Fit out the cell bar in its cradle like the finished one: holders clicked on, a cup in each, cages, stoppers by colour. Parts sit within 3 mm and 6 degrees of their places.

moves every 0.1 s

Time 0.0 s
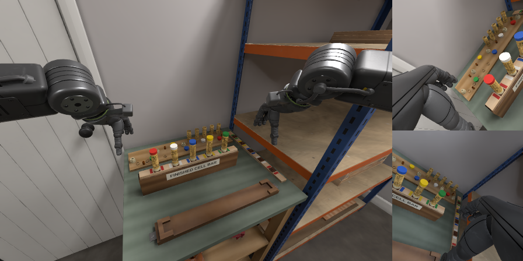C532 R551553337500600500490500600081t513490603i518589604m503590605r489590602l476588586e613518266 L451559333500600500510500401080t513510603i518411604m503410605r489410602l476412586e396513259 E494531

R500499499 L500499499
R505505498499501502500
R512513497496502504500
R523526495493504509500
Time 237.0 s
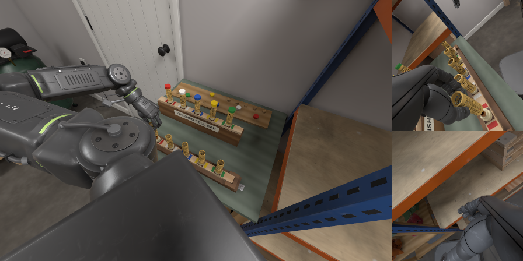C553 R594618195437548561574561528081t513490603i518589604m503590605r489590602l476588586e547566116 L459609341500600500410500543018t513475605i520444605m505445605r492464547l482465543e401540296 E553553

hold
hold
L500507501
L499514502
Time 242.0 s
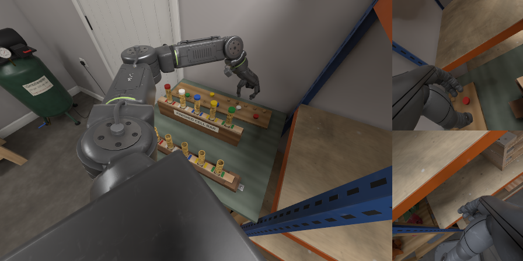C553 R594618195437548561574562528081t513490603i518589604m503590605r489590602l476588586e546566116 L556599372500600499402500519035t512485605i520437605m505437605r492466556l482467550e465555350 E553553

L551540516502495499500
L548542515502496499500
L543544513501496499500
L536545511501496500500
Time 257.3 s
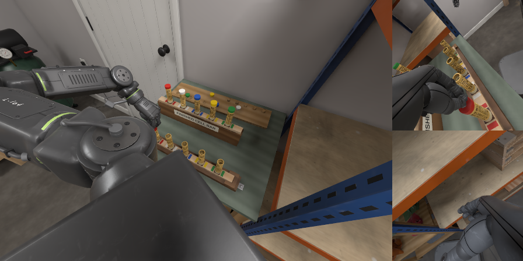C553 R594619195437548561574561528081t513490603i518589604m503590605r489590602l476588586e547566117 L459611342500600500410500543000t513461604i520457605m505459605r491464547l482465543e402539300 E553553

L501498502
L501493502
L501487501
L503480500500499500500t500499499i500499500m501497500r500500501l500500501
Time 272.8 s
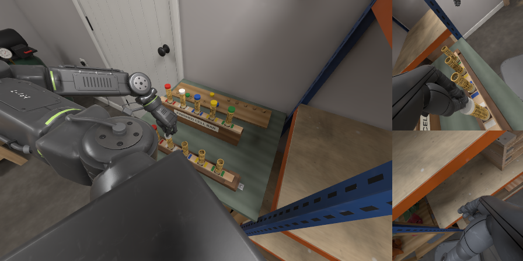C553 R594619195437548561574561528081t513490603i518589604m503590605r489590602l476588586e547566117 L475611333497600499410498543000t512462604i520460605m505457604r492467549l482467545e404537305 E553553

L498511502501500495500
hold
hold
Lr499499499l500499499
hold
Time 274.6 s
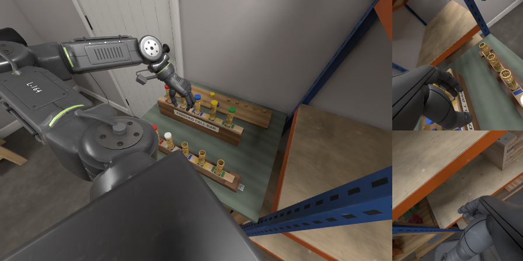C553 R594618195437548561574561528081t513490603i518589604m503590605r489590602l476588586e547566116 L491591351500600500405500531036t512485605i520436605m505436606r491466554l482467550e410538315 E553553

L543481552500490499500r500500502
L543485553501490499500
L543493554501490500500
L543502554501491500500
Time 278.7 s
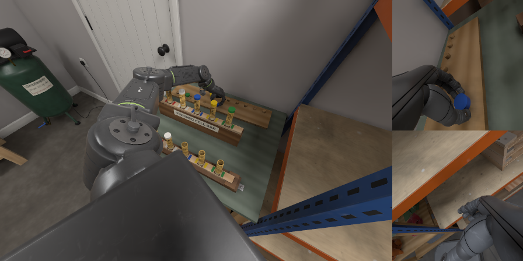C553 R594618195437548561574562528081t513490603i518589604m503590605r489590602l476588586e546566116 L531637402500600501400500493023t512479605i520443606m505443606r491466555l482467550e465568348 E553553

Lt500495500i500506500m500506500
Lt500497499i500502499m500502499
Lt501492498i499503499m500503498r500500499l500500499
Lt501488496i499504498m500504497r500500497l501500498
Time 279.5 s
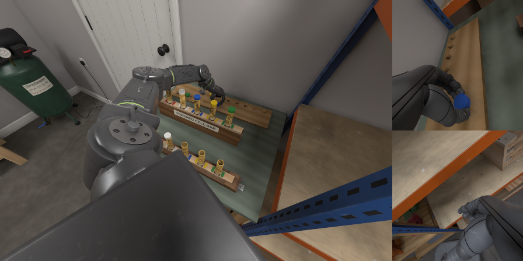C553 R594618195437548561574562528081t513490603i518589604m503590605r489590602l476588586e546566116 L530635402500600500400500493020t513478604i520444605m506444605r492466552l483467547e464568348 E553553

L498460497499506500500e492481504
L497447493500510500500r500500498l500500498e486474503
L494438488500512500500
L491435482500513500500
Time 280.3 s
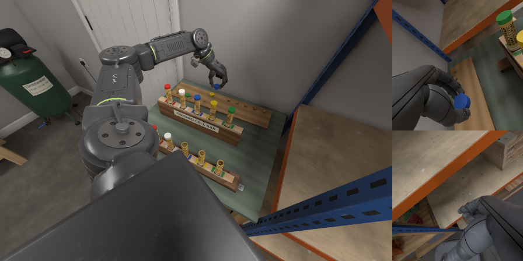C553 R594619195437548561574562528081t513490603i518589604m503590605r489590602l476588586e547566116 L525598390500600500402500520020t513478604i520444605m506444605r492465548l482466543e450553347 E553553

L477453454499514500500r500499499l500499499
L475459450499514500500
L472468445499514500500
L470477442499514500500
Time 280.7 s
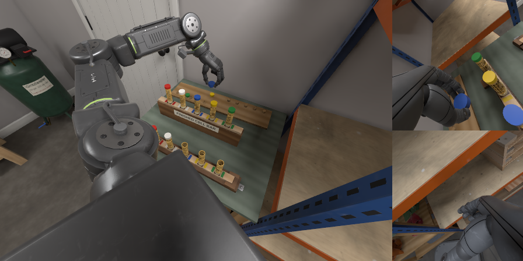C553 R594619195437548561574562528081t513490603i518589604m503590605r489590602l476588586e547566116 L516584373500600501407500536020t513478604i520444605m506444605r492464547l482465543e438547342 E553553

L469488440499514500500
L469497439499514501500e462490473
L469507439499514501500e465492471
L470514439499514500500
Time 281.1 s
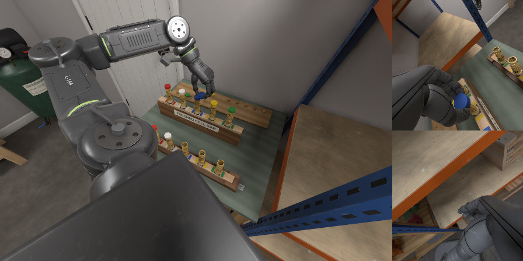C553 R594618195437548561574562528081t513490603i518589604m503590605r489590602l476588586e547566116 L506584353500600501414499550020t513478604i520444605m506444605r492464547l482465543e425543333 E553553

L471520440498514500500
L471524442498514500500
L472529444498514500500
L474532448499513500500
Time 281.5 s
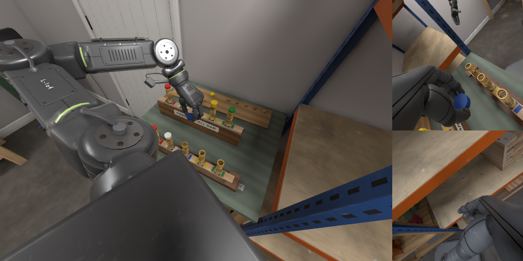C553 R594618195437548561574561528081t513490603i518589604m503590605r489590602l476588586e547566116 L496592334500600500423500564020t513478604i520444605m506444605r492464547l482465543e415539322 E553553

L479534457499512500500
L484534467499510500500
L491530481
L495523491e502502502
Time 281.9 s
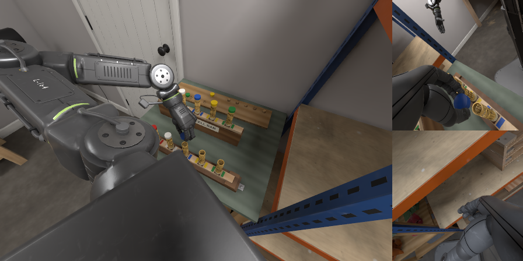C553 R594618195437548561574561528081t513490603i518589604m503590605r489590602l476588586e547566116 L491603323500600500430500571020t513478604i520444605m506444605r492464547l482465543e411537317 E553553

L498513498500501501500e500504502
hold
L500501500
hold
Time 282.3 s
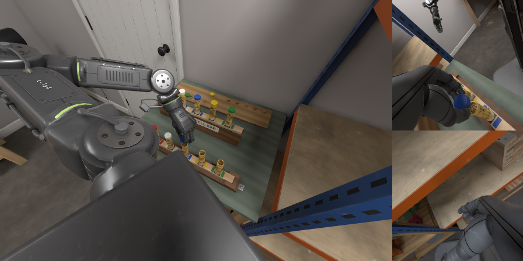C553 R594618195437548561574561528081t513490603i518589604m503590605r489590602l476588586e547566116 L491606323500600500430500572020t513478604i520444605m506444605r492464547l482465543e412539318 E553553

hold
L500500500
hold
L501501501
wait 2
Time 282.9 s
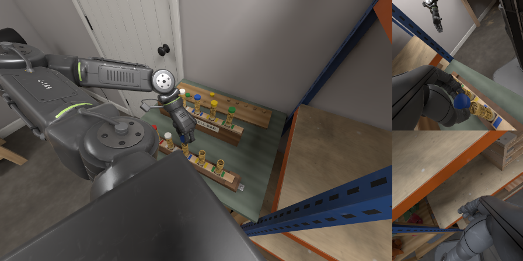C553 R594618195437548561574561528081t513490603i518589604m503590605r489590602l476588586e547566116 L491606323500600500430500572020t513478604i520444605m506444605r492464547l482465543e412539318 E553553

hold
hold
L500505499500500499500
L500510499
L500514499
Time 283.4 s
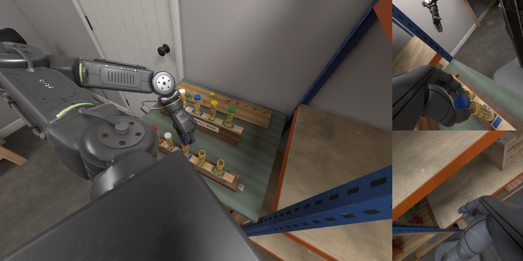C553 R594618195437548561574561528081t513490603i518589604m503590605r489590602l476588586e547566116 L491608323500600500430500572020t513478604i520444605m506444605r492464547l482465543e412539318 E553553

L500513499
L500510500
L500507500
L500506500
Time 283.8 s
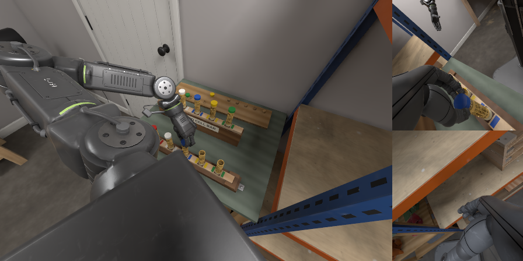C553 R594618195437548561574561528081t513490603i518589604m503590605r489590602l476588586e547566116 L491611323500600500430500572020t513478604i520444605m506444605r492464547l482465543e413539320 E553553

L500505500
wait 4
L500501499t500492498i500505499m499504499
Lt500497500i500502500m500501500
Lt500501500i500499500m500499500
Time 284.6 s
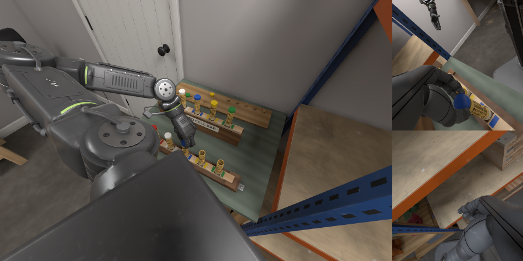C553 R594618195437548561574561528081t513490603i518589604m503590605r489590602l476588586e547566116 L492613323500600500430500572021t512478604i520444605m505444605r492464547l482465543e413539320 E553553

Lt500501500i500498500
Lt500502500i500497500m500498500
Lt500502500i500497500m500497500
Lt500504500i500496500m500496500
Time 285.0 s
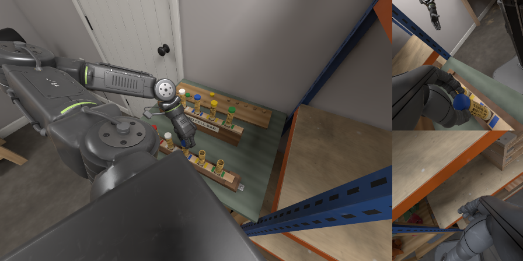C553 R594618195437548561574561528081t513490603i518589604m503590605r489590602l476588586e547566116 L492613323500600500430500572027t512481604i520441605m505441605r492464547l482465543e413539320 E553553

Lt500503500r500500501l500501501
Lr500503503l500501503
Lm500499500r500502505l500501505
Lr500501503
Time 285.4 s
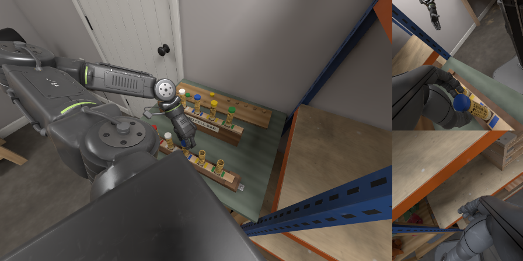C553 R594618195437548561574561528081t513490603i518589604m503590605r489590602l476588586e547566116 L492613323500600500430500572031t512483604i520439605m505439605r492467551l482467546e413539320 E553553

L499496500r500500502
L499493500t501498500i500501500m500501500r500500504l501501503
L500487499r500501503l500500501
L502485498t500499500r500500502l500500501
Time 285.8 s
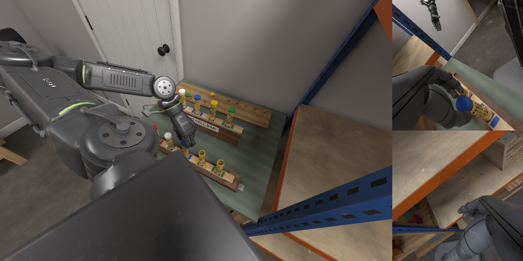C553 R594618195437548561574561528081t513490603i518589604m503590605r489590602l476588586e547566116 L491610323500600500430500572029t513482604i520439605m505440605r492467554l482467549e413539319 E553553

L502487498r500499501l500500501
hold
L500498500
Lt500497500i500503500m500503500
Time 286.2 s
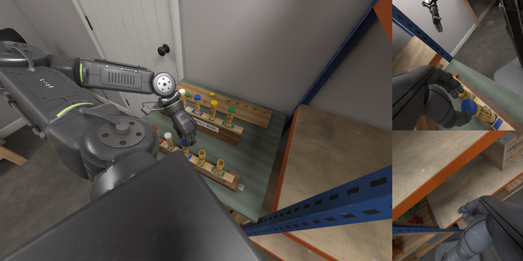C553 R594618195437548561574561528081t513490603i518589604m503590605r489590602l476588586e547566116 L492608322500600500430500572029t512482604i520440605m505440605r492466555l482467550e412539319 E553553

Lt500495500i500505500m500505500
Li500505500m500505500
Lt500495500i500505500m500505500
Lt500496500i500505500m500505500
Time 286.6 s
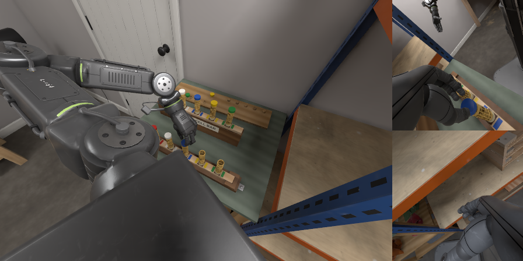C553 R594618195437548561574561528081t513490603i518589604m503590605r489590602l476588586e547566116 L492608322500600500430500572018t513476604i520445605m505446605r492466555l482467550e412539319 E553553

Lt500496500i500505500m500505500
Lt500496500i500506500m500505500
Lt500496500i500506500m500505500
Lt500496500i500506500m500505500
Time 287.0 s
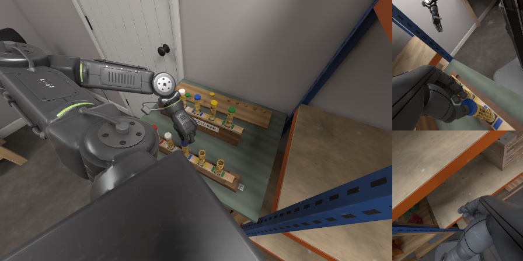C553 R594618195437548561574561528081t513490603i518589604m503590605r489590602l476588586e547566116 L492608322500600500430500572007t513472605i520452606m505452605r492466555l482467550e412539319 E553553

Lt500495500i500506500m500505500
Lt500495500i500505500m500505500
Lt500495500m500504500
Lt500495500m500503500
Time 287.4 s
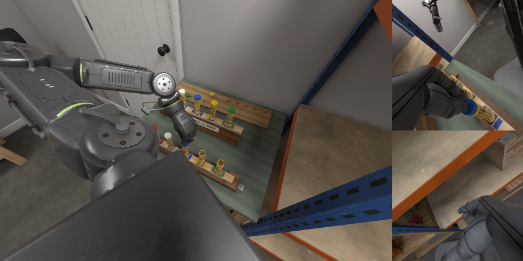C553 R594618195437548561574561528081t513490603i518589604m503590605r489590602l476588586e547566116 L492608322500600500430500572000t513467605i520457606m505457606r492466555l482467550e412539319 E553553

L500503500t500497499i499503499m500502499
L500507500t501492497i498505498m499505498r500500498l500500499
L500509500m499504498l500500498
L500510500t500495499i499502499m500503499r500500497l501500498
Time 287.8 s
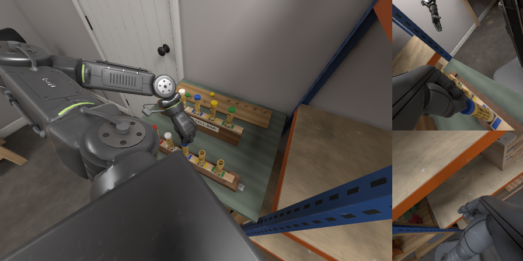C553 R594618195437548561574561528081t513490603i518589604m503590605r489590602l476588586e547566116 L492610322500600500430500572000t513464604i519459605m505459605r492466554l482467549e413539319 E553553

L499511500l501500498
L499515501t501492497i499504498m500503498r500500498l501499498
L499515501502500503500t501491496i499505498m500503498r500500498l500500498
L500512502504500505500r499500498l500500498
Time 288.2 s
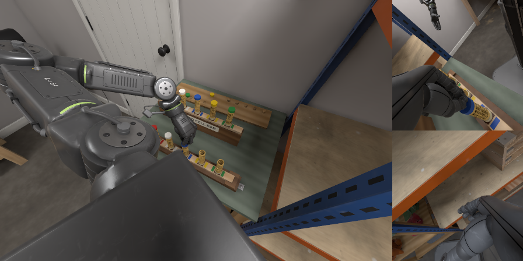C553 R594619195437548561574561528081t513490603i518589604m503590605r489590602l476588586e547566117 L492611323499600501430498571000t513463604i520460605m505459604r492466551l483467546e413539321 E553553

L500511502502500505500t501492497r499500498l500500498
L500511504497500503500r500500498
L499511505496500499500
L498511504497500495500r500499498l500499498
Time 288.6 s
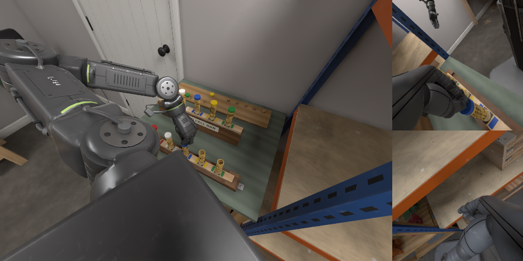C553 R594619195437548561574561528081t513490603i518589604m503590605r489590602l476588586e547566117 L492611323496600500430497571000t513464604i520460604m506459604r492466549l482467545e414539323 E553553

hold
L499511503500500497500
hold
hold
L499511503r500499499l500499500
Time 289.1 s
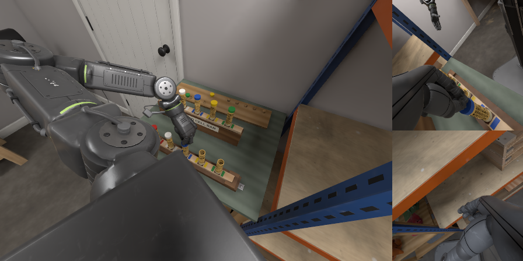C553 R594619195437548561574561528081t513490603i518589604m503590605r489590602l476588586e547566117 L492611323500600500430500571000t513464603i520460605m506459604r492465547l482465543e414539321 E553553

L499510503
L500504502
L501497501
L501492501
L500487500i499503499
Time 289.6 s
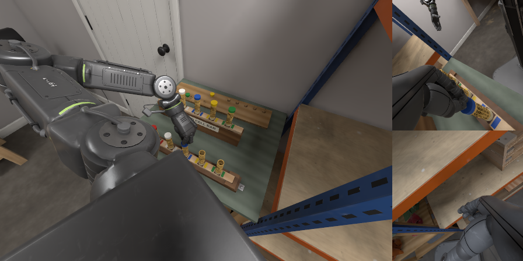C553 R594618195437548561574562528081t513490603i518589604m503590605r489590602l476588586e547566116 L492610322500600500430500571000t513464604i520459605m506459604r492464547l482465543e413538319 E553553

L500480500500498499500t500498499i500498500m500498500r500500501l500500501
L501475503500496500500t500511501i502488501m500487501r500501503l501503503
L506469516500490500500t500520501i501481501m500479501r500502507l501502506
L511466531500484500500t500520501i500481500m499481501r500501504l500501503
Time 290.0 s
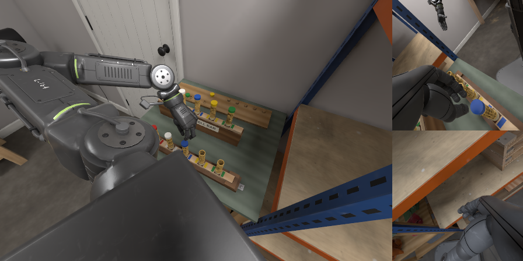C553 R594618195437548561574561528081t513490603i518589604m503590605r489590602l476588586e547566116 L493601325500600500425500567018t513475605i521446606m506444606r492466552l482467547e412538318 E553553

L515468545500479500500m499488500l500500502
L518472553500477500500i499494499r500500502l500500501
L519478557500477500500l501501502e513508519
L520483559500477499500l500500501
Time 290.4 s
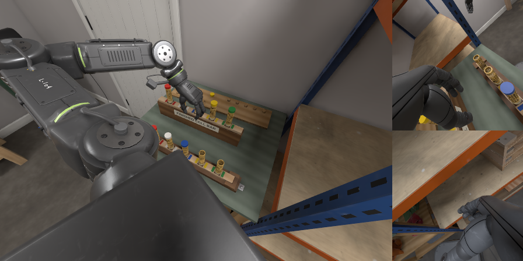C553 R594618195437548561574561528081t513490603i518589604m503590605r489590602l476588586e547566116 L499591343500600500411500545035t513485605i520437605m505437605r492466554l482467549e414539321 E553553

L520487560500477499500r500500502l500500502
L520491561500477499500
L521494561501477500500
L521497561501477500500
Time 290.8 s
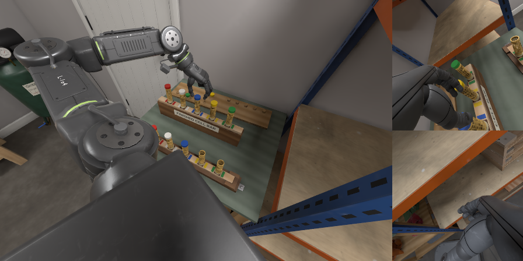C553 R594618195437548561574561528081t513490603i518589604m503590605r489590602l476588586e547566116 L506588363500600499402501520035t513485605i520437605m505436605r492466556l482467550e421541329 E553553

L521501561501477500500
L520506561501477500500
L520513559501476500500
L520520558501476500500
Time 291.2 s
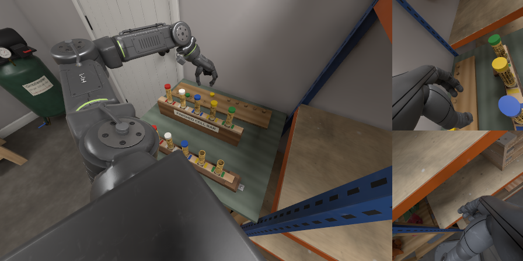C553 R594618195437548561574561528081t513490603i518589604m503590605r489590602l476588586e547566116 L513590384501600498400501492035t513485605i520437605m505436605r492466556l482467550e431545337 E553553

L519526556501476500500
L518530554502477501500
L518534552502477501500
L517537550502477501500
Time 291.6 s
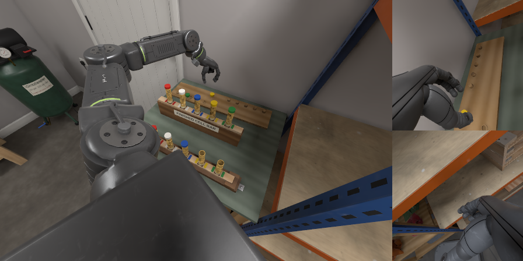C553 R594618195437548561574561528081t513490603i518589604m503590605r489590602l476588586e547566116 L519600403500600499406500466035t513485605i520437605m505436605r492466556l482467550e443551344 E553553

L516540548501477500500
L515543545501477500500
L513545540502478500500e543519509
L511546533502479501500e542519506
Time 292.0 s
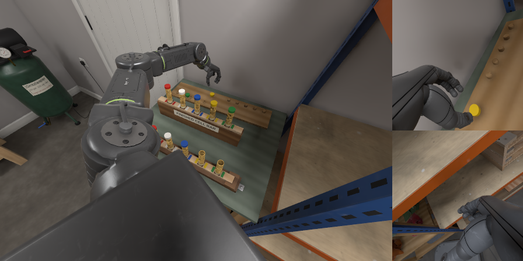C553 R594618195437548561574562528081t513490603i518589604m503590605r489590602l476588586e547566116 L524615418501600498418500442035t513485605i520437605m505436605r492466556l482467550e457558348 E553553

L508540523502482501500e534515504
L504533514502486501500
L501521506
hold
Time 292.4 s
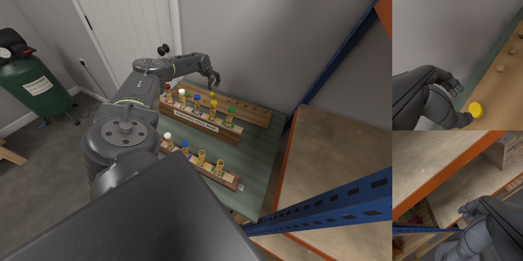C553 R594618195437548561574562528081t513490603i518589604m503590605r489590602l476588586e546566115 L526625423500600500428500431035t513485605i520437605m505436605r492466556l482467550e467562349 E553553

hold
L500500499500500500500
hold
hold
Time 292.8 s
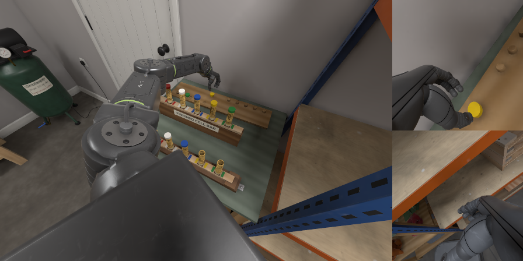C553 R594618195437548561574562528081t513490603i518589604m503590605r489590602l476588586e546566116 L526626423500600500428500431035t513485605i520437605m505436605r492466556l482467550e467562349 E553553

L499510500
L498521500
L498528500
L499527499
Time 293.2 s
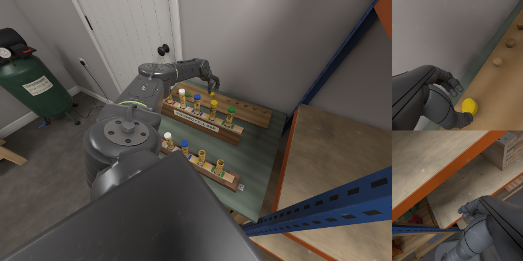C553 R594618195437548561574562528081t513490603i518589604m503590605r489590602l476588586e546566116 L526632423500600500428500431035t513485605i520437605m505436605r492466556l482467550e470565349 E553553

L499520499
L500512499
L499505499
hold
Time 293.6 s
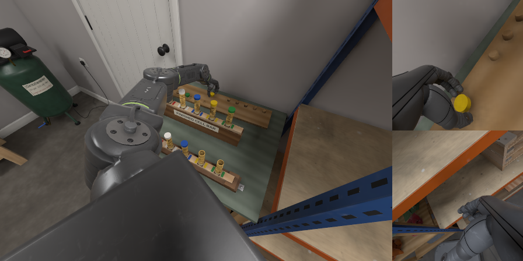C553 R594618195437548561574562528081t513490603i518589604m503590605r489590602l476588586e546566116 L525637423500600500428500431035t513485605i520437605m505436605r492466556l482467550e472569348 E553553

L499500499
Lt500497500i500503500m500503500
Lt500494500i500505500m500505500
Lm500505500
Lt500495500i500505500m500505500
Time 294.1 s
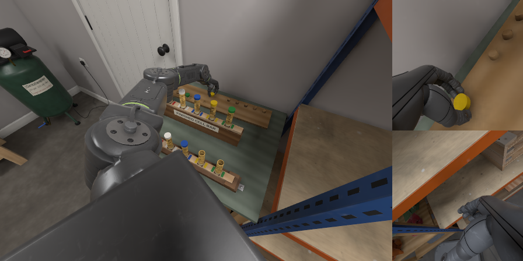C553 R594618195437548561574562528081t513490603i518589604m503590605r489590602l476588586e546566116 L525637423500600500428500431026t513480605i520441605m505441605r492466556l482467550e472569348 E553553

Lt500495500i500505500m500505500
Lt500495500i500505500m500505500
Lt500499500i499500500m500501500
Lt500495498i499502499m500502499r500500499l500500499
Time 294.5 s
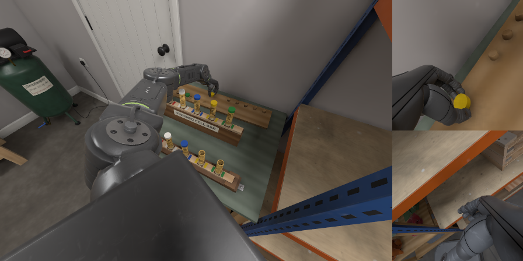C553 R594618195437548561574562528081t513490603i518589604m503590605r489590602l476588586e546566116 L525637423500600500428500431023t513479605i520443606m505444606r492466556l482467550e472569348 E553553

Lt501490497i499504499m500504498r500500497l501500498
Lt501489497
L500497499i500505499m500505498l501500498
L499489498500502500500r500500498l501500498
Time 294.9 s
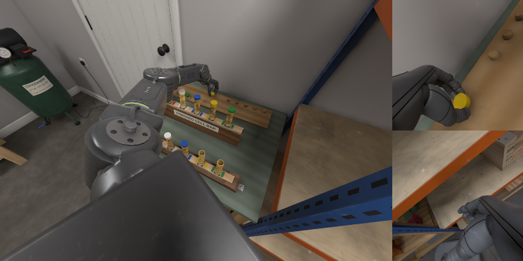C553 R594618195437548561574562528081t513490603i518589604m503590605r489590602l476588586e546566116 L525637423500600500428500431021t513477604i520444605m505444605r492466553l483467548e472569348 E553553

L499479497500505500500r500500498
L498464490500510500500i499505499r500500498l500500498
L496454482500516500500
L494448472500520500500r500500498l500500498
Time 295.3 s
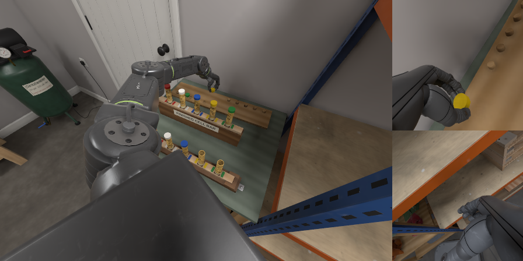C553 R594618195437548561574562528081t513490603i518589604m503590605r489590602l476588586e546566115 L525625419500600500420500440021t513478604i520444605m505444605r492466551l482467546e465564349 E553553

L493447465500523499500
L493450459500523499500
L492452456500523500500r500499498l500499498
L492455453499523500500
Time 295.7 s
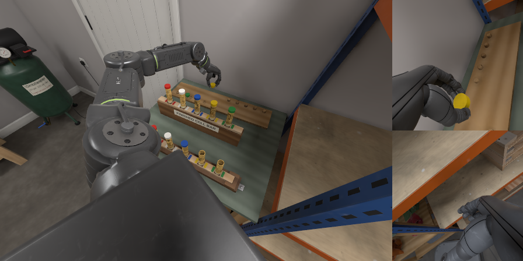C553 R594618195437548561574562528081t513490603i518589604m503590605r489590602l476588586e547566116 L523608406500600501407500463021t513478604i520444605m505444605r492466549l482467544e451556347 E553553

L492457451499523500500
L491461449499524500500
L490463447499524500500r499499499l500499499
L490466446499524500500
